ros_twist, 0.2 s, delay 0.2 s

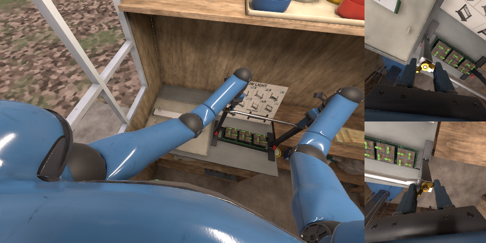R 614 -502 324, 1 0 -100, 41 -91 1, 38. L 614 -101 323, 0 0 -100, 36 -93 0, 38. Base. Camera 96 18 952, 49 14 -86, 27 -96 0

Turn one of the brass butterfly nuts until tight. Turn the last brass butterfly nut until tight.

right_twist: {linear: {x: -0.002, y: -0.002, z: 0.000}, angular: {x: 0.00, y: -0.01, z: 0.00}}
right_gripper: {position: 0.028}
left_twist: {linear: {x: 0.000, y: 0.000, z: 0.000}, angular: {x: 0.01, y: 0.00, z: 0.02}}
left_gripper: {position: 0.028}
cmd_vel: {linear: {x: 0.000, y: 0.000}, angular: {z: 0.00}}
